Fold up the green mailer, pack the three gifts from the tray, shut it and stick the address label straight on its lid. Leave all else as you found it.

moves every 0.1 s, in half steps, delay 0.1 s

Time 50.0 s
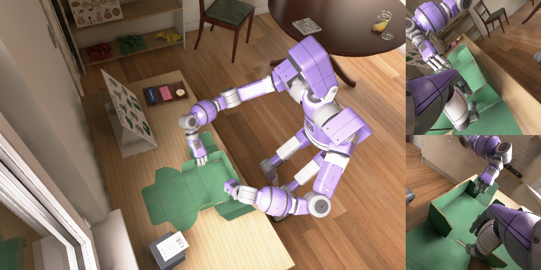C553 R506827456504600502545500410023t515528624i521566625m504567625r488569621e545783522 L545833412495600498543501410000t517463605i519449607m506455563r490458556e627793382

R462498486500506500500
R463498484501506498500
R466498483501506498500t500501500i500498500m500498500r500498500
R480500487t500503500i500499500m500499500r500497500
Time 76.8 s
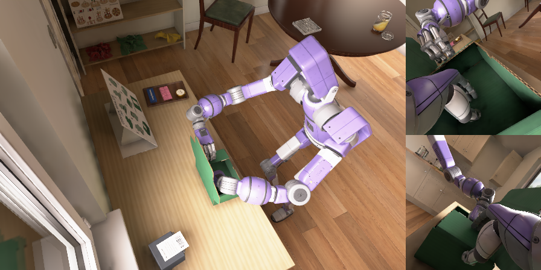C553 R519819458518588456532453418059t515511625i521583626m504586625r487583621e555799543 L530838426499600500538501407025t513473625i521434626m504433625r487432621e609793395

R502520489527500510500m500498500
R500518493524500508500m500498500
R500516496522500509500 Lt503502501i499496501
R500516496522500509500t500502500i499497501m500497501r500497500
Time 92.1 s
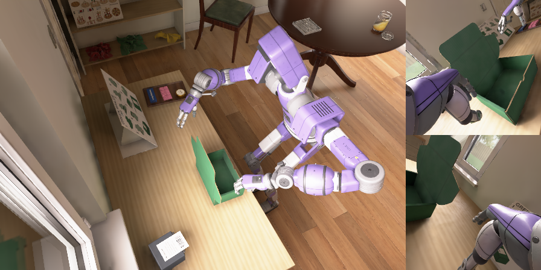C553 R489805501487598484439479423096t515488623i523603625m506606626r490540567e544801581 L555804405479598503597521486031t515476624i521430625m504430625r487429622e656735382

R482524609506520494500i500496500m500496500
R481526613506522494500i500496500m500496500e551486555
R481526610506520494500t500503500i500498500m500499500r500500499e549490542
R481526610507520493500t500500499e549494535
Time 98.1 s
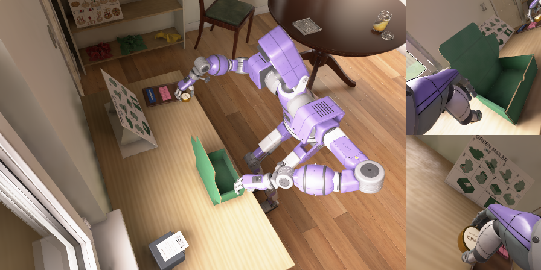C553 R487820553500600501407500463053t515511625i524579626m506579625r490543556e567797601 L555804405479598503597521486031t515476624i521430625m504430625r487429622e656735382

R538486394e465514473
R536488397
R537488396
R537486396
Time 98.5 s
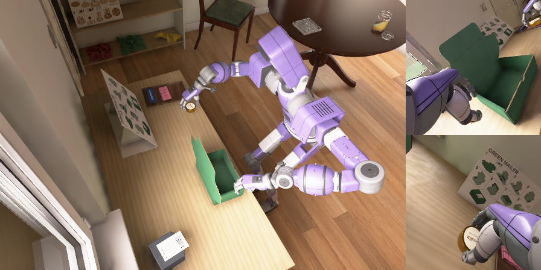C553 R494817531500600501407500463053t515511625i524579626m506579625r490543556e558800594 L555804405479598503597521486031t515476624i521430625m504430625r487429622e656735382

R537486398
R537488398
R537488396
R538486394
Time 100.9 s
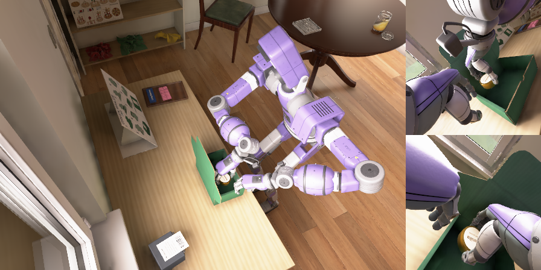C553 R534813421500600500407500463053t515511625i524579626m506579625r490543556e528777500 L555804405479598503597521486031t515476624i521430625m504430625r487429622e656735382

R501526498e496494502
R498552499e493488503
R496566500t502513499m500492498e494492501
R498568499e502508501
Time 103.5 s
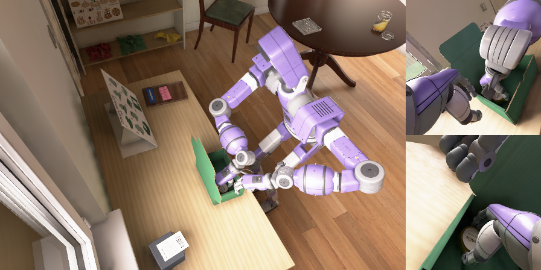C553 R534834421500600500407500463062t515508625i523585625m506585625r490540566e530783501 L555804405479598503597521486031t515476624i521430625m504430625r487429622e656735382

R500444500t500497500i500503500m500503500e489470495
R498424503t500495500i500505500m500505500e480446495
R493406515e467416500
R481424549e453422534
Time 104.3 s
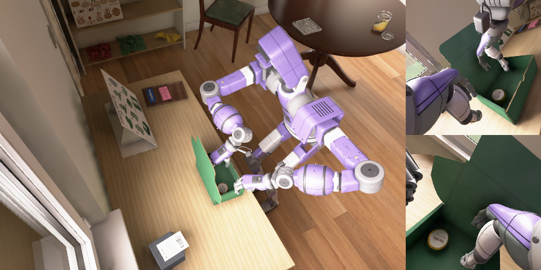C553 R526813441500600499407500463072t515504625i523590625m506590625r490540566e515766519 L555804405479598503597521486031t515476624i521430625m504430625r487429622e656735382

R458500608e476496615
R458502608e484492617
R457502610
R457504607
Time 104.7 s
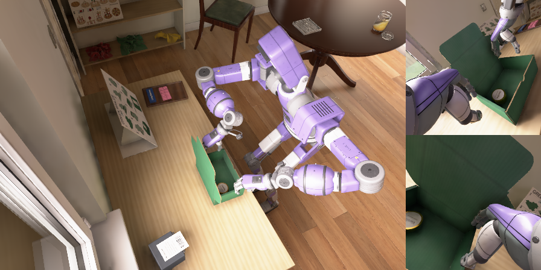C553 R518813464500600499407500463072t515504625i523590625m506590625r490540566e512765544 L555804405479598503597521486031t515476624i521430625m504430625r487429622e656735382

R453504605
R449506605
R445508603
R444510602
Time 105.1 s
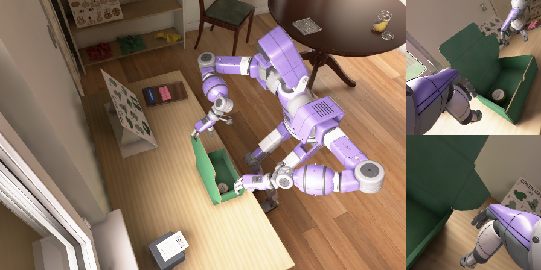C553 R509814483500600500407500463072t515504625i523590625m506590625r490540566e515764564 L555804405479598503597521486031t515476624i521430625m504430625r487429622e656735382

R443508599
R443510603500502500500
R444510602
R442510601
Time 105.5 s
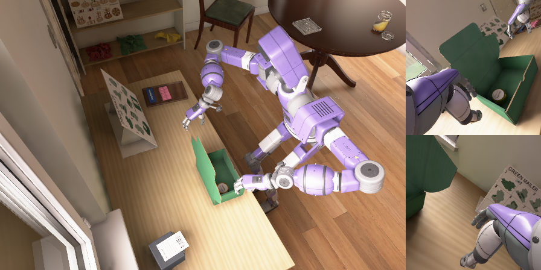C553 R496816507500600500407500463072t515504625i523590625m506590625r490540566e529760591 L555804405479598503597521486031t515476624i521430625m504430625r487429622e656735382

R442508601
R444510602
R444510602
R443510599
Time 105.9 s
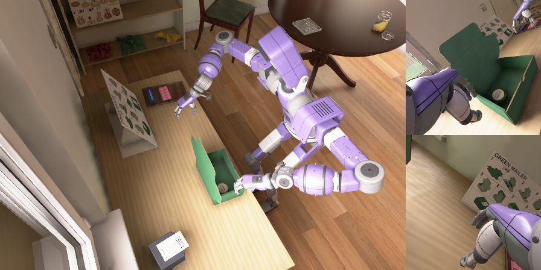C553 R486818525500600500407500463072t515504625i523590625m506590625r490540566e538757601 L555804405479598503597521486031t515476624i521430625m504430625r487429622e656735382

R443508599
R444510602
R444510602
R443510603
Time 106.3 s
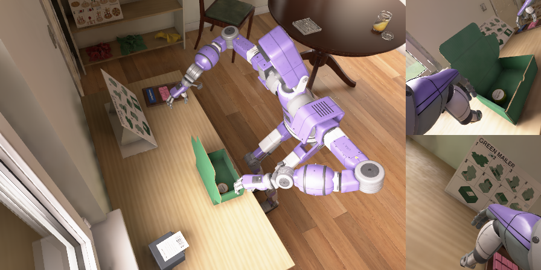C553 R474820546500600500407500463072t515504625i523590625m506590625r490540566e546753608 L555804405479598503597521486031t515476624i521430625m504430625r487429622e656735382

R441510602
R441508602
R443510599502500501500
R445510600
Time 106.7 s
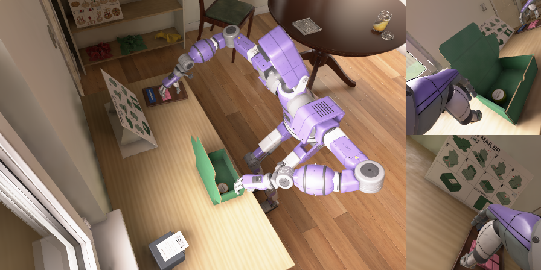C553 R460822570500600499407500463072t515504625i523590625m506590625r490540566e548753609 L555804405479598503597521486031t515476624i521430625m504430625r487429622e656735382

R448510595
R465506560
R486502522
hold
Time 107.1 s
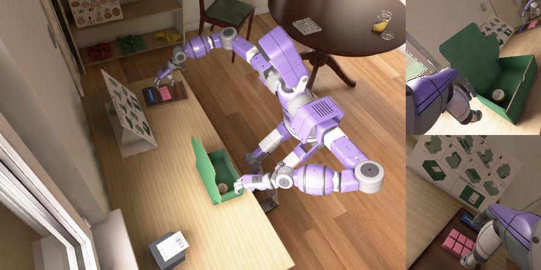C553 R453823583500600500407500463072t515504625i523590625m506590625r490540566e545755607 L555804405479598503597521486031t515476624i521430625m504430625r487429622e656735382

hold
R499536502500504500500t500502500i500497500m500497500
R496568502500506500500t500504500i500496500m500496500
R497566501500506500500
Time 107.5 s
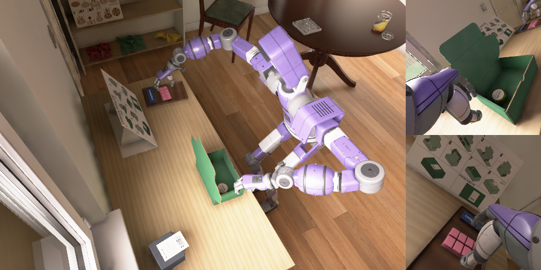C553 R453830583500600500406500465068t515505625i523588625m506588625r490540566e543757605 L555804405479598503597521486031t515476624i521430625m504430625r487429622e656735382

R499536502t500504500i500497500
R501522503t500501500i500499500
R500520500t500501500i500498500m500498500
Ri500501500m500499500
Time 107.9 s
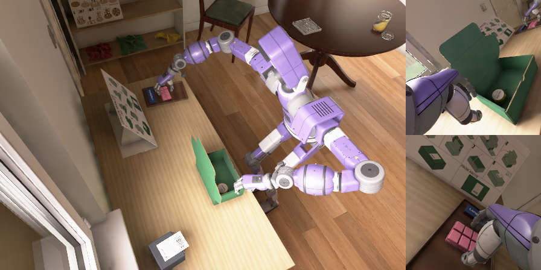C553 R453836583500600500406500467063t515508625i523585625m506586625r490540566e542759604 L555804405479598503597521486031t515476624i521430625m504430625r487429622e656735382

R500504500i500501500
Rm500501500
Rt500504500i500495500m500495500
hold
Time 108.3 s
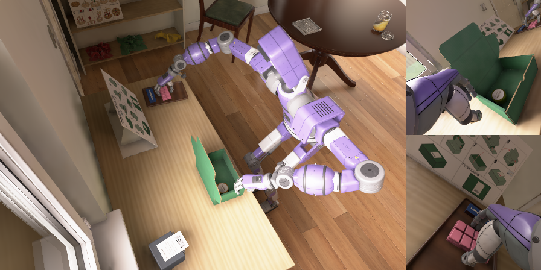C553 R453837583500600500406500467062t515508625i523586625m506585625r490540566e542759604 L555804405479598503597521486031t515476624i521430625m504430625r487429622e656735382

Rt500504500i500495500m500495500
Rt500504500i500495500m500495500
Rt500504500i500495500m500495500
Rt500499500i500495500m500501500
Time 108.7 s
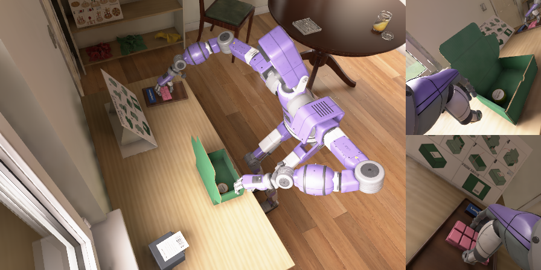C553 R453837583500600500406500467052t515512625i523579625m506579625r490540566e542759604 L555804405479598503597521486031t515476624i521430625m504430625r487429622e656735382

Rt500503500i500499500m500499500
Rt500508499i500498500m500497499r500500498
Rt501514499i500496500m500494499r500500497
Rt501512499r500500497
R500494500t501513498i499493499m500493498r500500497
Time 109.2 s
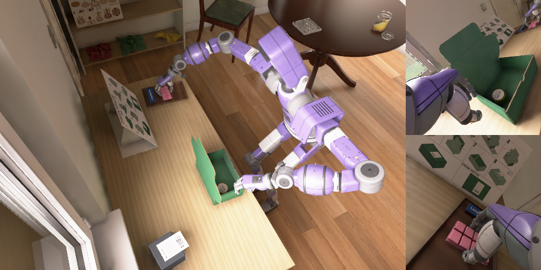C553 R453837583500600500406500467050t515514625i524578626m506579625r490540564e542759604 L555804405479598503597521486031t515476624i521430625m504430625r487429622e656735382

R500486500r500500497
R498460499r500500497
R498424499i500494499m500493499r500501497
R500422500
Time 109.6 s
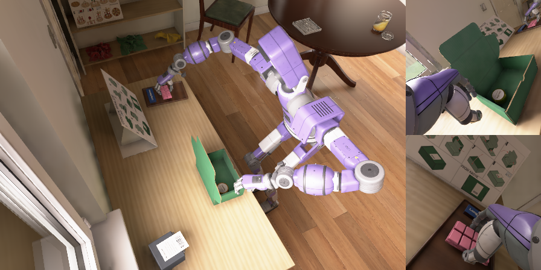C553 R453833583500600500406500467050t515513624i523578625m507578625r490540560e543758605 L555804405479598503597521486031t515476624i521430625m504430625r487429622e656735382

R502456501r500501497
hold
hold
Rr500501499
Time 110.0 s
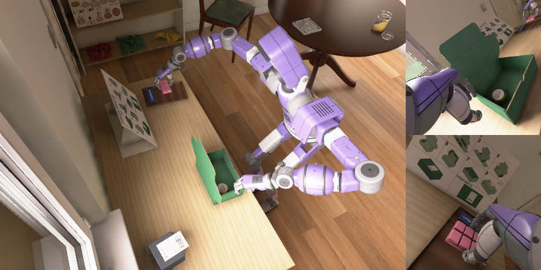C553 R453823583500600500406500467050t515513624i524578625m507578625r490542557e545755607 L555804405479598503597521486031t515476624i521430625m504430625r487429622e656735382

hold
R511496479
R532492442
R548488415500498500500
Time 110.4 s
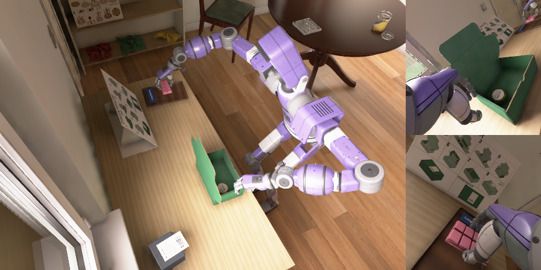C553 R454823580500600500406500467050t515513624i524578625m507578625r490542556e545755607 L555804405479598503597521486031t515476624i521430625m504430625r487429622e656735382

R555488405
R556488403
R555488405
R555488405
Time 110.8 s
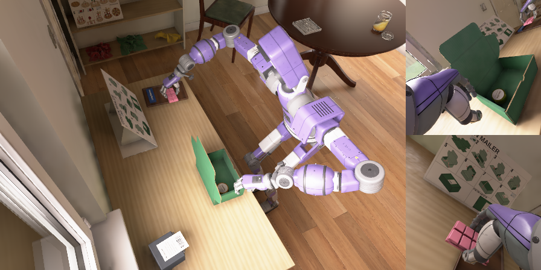C553 R466820558500600500406500466050t515513624i524578625m507578625r490543556e548752609 L555804405479598503597521486031t515476624i521430625m504430625r487429622e656735382

R555490405
R552490405498498499500
R552488405
R553488403
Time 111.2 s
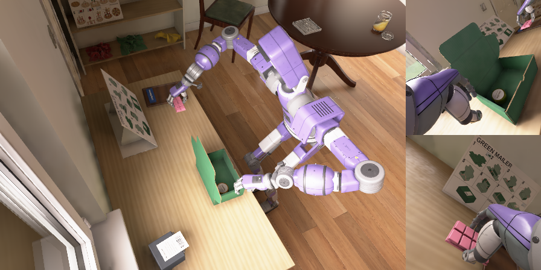C553 R476818541500600500406500465050t515513624i524578625m507578625r490543556e546754608 L555804405479598503597521486031t515476624i521430625m504430625r487429622e656735382

R554488406e459514467
R554490406
R552488405500498500500
R554490406
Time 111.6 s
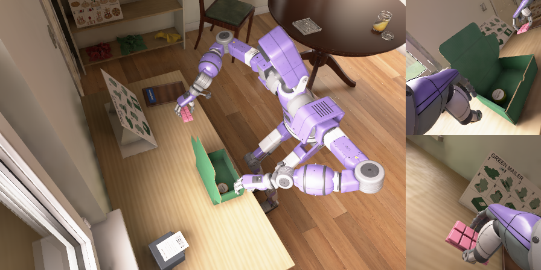C553 R489815519500600500406500465050t515513624i524578625m507578625r490543556e536758600 L555804405479598503597521486031t515476624i521430625m504430625r487429622e656735382

R556488403
R554488406
R552488405501498498500
R553488403e444522404
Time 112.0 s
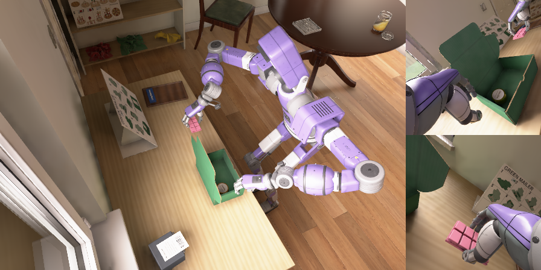C553 R500813499500600500407500464050t515513624i524578625m507578625r490543556e525765585 L555804405479598503597521486031t515476624i521430625m504430625r487429622e656735382

R553488403500498500500e449518397
R555490405e457516388
R553492403
R550494401
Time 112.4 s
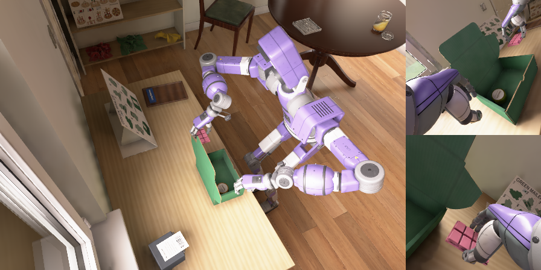C553 R511811479500600500407500464050t515513624i524578625m507578625r490543556e515769562 L555804405479598503597521486031t515476624i521430625m504430625r487429622e656735382

R544500403
R542502399500498500500e494512381
R540506398e502508383
R538506397e510506386
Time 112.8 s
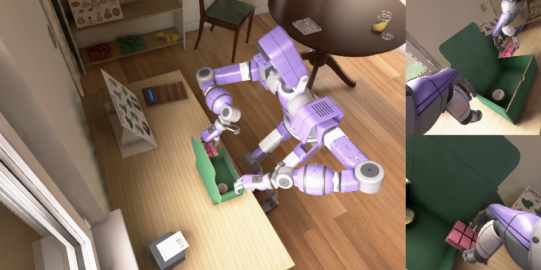C553 R520811458500600500407500463050t515513624i524578625m507578625r490543556e514772537 L555804405479598503597521486031t515476624i521430625m504430625r487429622e656735382

R537508398e518506391
R531504420
R515502460
hold
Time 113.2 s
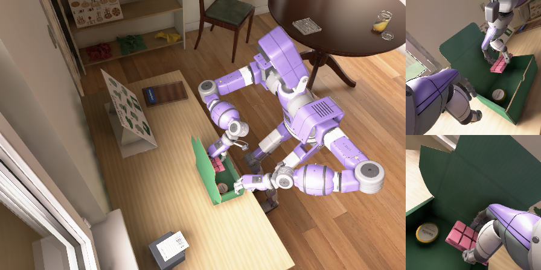C553 R526812443500600501407500463050t515513624i524578625m507578625r490543556e516773521 L555804405479598503597521486031t515476624i521430625m504430625r487429622e656735382

hold
Rt502512499r500501500
hold
R500504500
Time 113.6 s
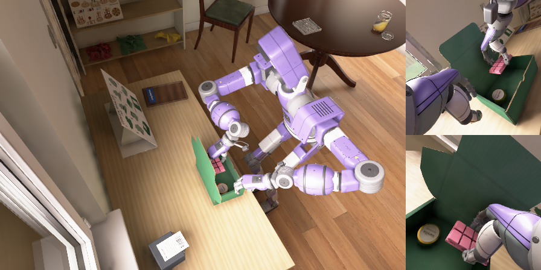C553 R525812443500600500407500463050t516513624i524578625m507578625r490543556e517773520 L555804405479598503597521486031t515476624i521430625m504430625r487429622e656735382

R499528502
R499554502
R501566503
R502568501e510528506
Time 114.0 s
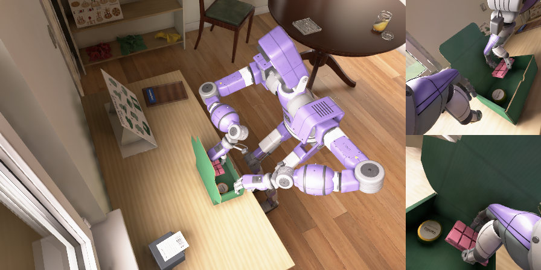C553 R525820443500600500407500463050t517513624i524578625m507578625r490543556e517776521 L555804405479598503597521486031t515476624i521430625m504430625r487429622e656735382

R500568500t500513499m499494499e510526506
R500564500e511526505
R501550503
R500530500
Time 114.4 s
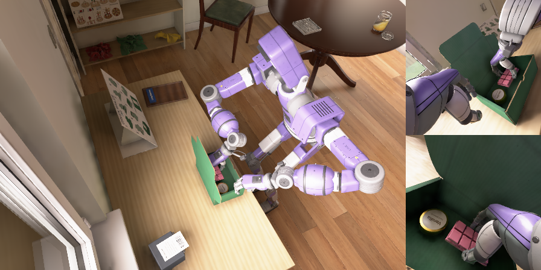C553 R525833443500600500407500463050t516513625i524578625m506578625r490543556e520782522 L555804405479598503597521486031t515476624i521430625m504430625r487429622e656735382

R500518500
R501516498t499510499i499496500m500495499
R500512500t500503500i500498500m500498500
Rt500499500i500501500m500501500
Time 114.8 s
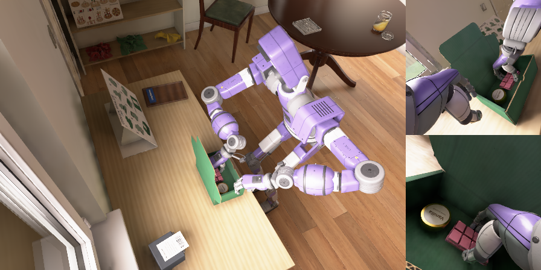C553 R525838443500600500407500463050t516513625i523578625m506578625r490543556e521785523 L555804405479598503597521486031t515476624i521430625m504430625r487429622e656735382

Rt500499500
Rt500499500i500502500m500502500
Rt500498500i500503500m500503500
Rt500497500i500503500m500503500
Rt500498500i500503500m500504500r500499502
Rm500502500r500498505
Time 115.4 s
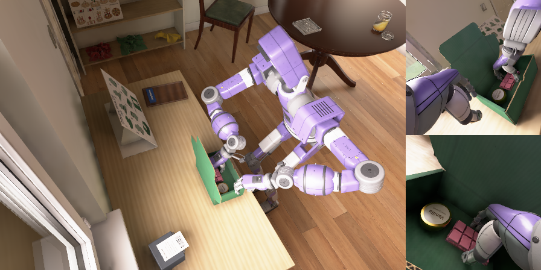C553 R525838443500600500407500463059t516509625i524582625m506582626r490543556e521785523 L555804405479598503597521486031t515476624i521430625m504430625r487429622e656735382

Rt499501500r500497507
Rr500498506
Rr500499505
hold
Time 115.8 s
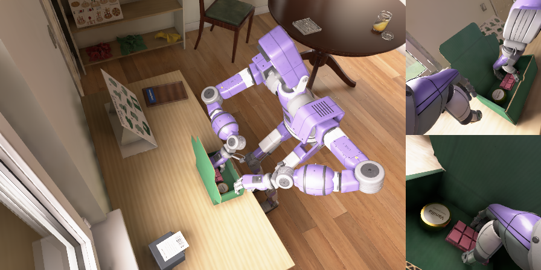C553 R525838443500600500407500463059t515510625i524583625m506583626r490540564e521785523 L555804405479598503597521486031t515476624i521430625m504430625r487429622e656735382

R500496500
R500478500
R500460500
R500450500
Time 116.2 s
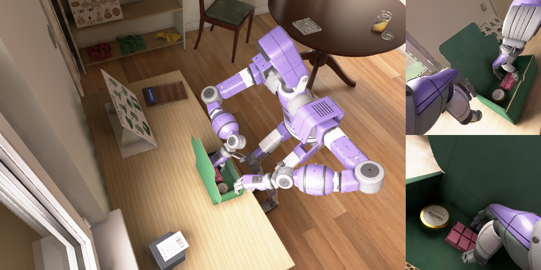C553 R525834443500600500407500463059t515510625i524583625m506583626r490540566e520783523 L555804405479598503597521486031t515476624i521430625m504430625r487429622e656735382

R500446500e487472494
R498422503t500505500i500498500m500497500e483458494
R495408516t500501500i500499500m500499500e481454504
R483424546t500504500i500498500m500498500e477462540
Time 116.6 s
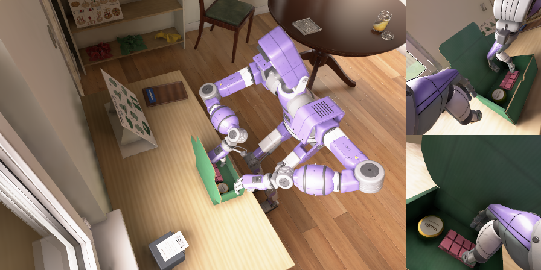C553 R525821443500600500407500463055t515512625i524582625m506582626r490540566e518778522 L555804405479598503597521486031t515476624i521430625m504430625r487429622e656735382

R471458581t500499500i500501500m500501500e478480581
R463484602e483488607
R458496608i500501500e490488619
R455502606e499488622
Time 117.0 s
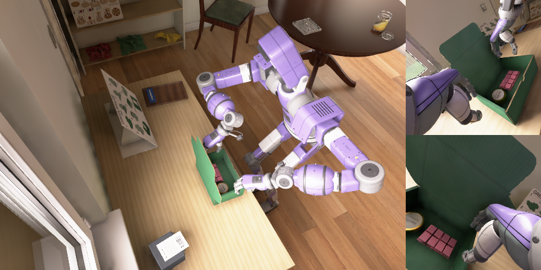C553 R518813463500600500407500463056t515512625i524583625m506582626r490540566e513772542 L555804405479598503597521486031t515476624i521430625m504430625r487429622e656735382

R452504604e510486624
R443504599e519482620
R436508595e528478614
R432510590500502500500e534478604
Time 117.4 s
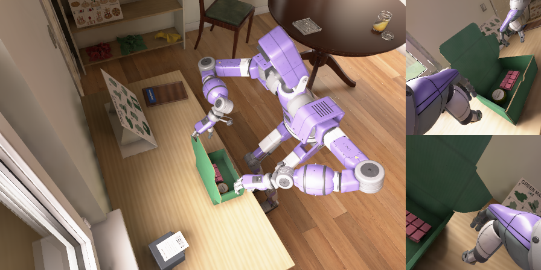C553 R507814483500600500407500463056t515512625i524583625m506583626r490540566e517769568 L555804405479598503597521486031t515476624i521430625m504430625r487429622e656735382

R429508588e540476595
R429508588500502500500e541476585
R429508588e542476576
R429510588500502500500e541478566
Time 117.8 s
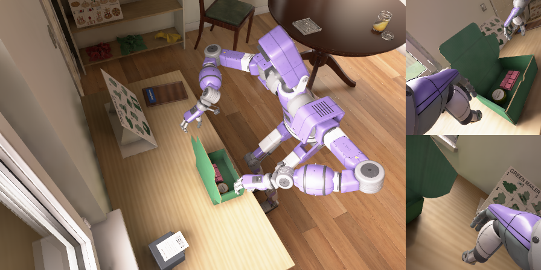C553 R494815499500600500407500464056t515512625i524583625m506583626r490540566e523765582 L555804405479598503597521486031t515476624i521430625m504430625r487429622e656735382

R429508588e541480556
R428508589500504500500e537480547
R430508590
R431510589
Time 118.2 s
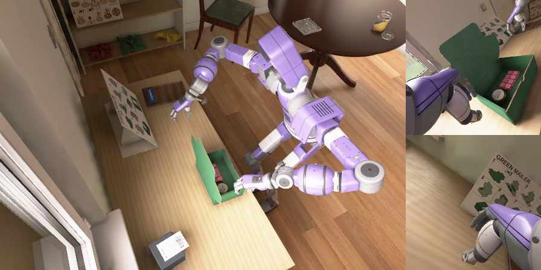C553 R479817518501600500406500465056t515512625i524583625m506583626r490540566e532760595 L555804405479598503597521486031t515476624i521430625m504430625r487429622e656735382

R429510588
R429508588501502503500
R428508589502504501500
R429510588
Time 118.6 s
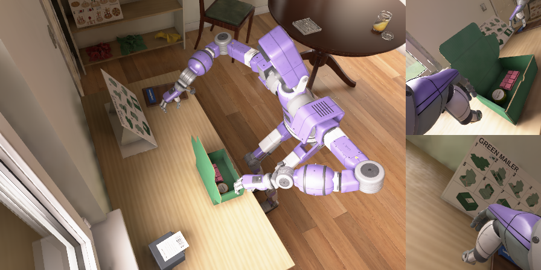C553 R465819536500600500406500466056t515512625i524583625m506583626r490540566e537758600 L555804405479598503597521486031t515476624i521430625m504430625r487429622e656735382

R430508586500502500500
R431508589499502502500
R431508589
R428510589502502501500e476502478
